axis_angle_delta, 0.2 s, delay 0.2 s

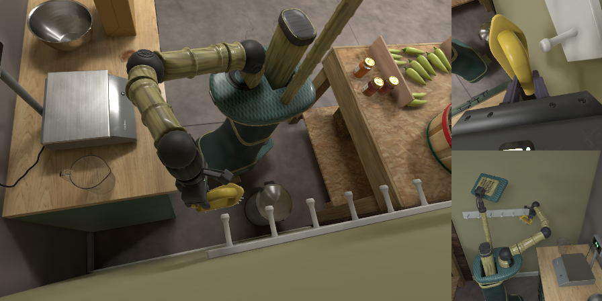R 388 427 341, -21 37 -90, 40 88 27, 26. Camera 476 524 1004, -27 -29 -92, -92 37 15

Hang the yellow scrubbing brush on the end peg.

position: 0.4 3.6 0.0; rotation: 0.38 -0.28 0.88 0.2; gripper: 1.9
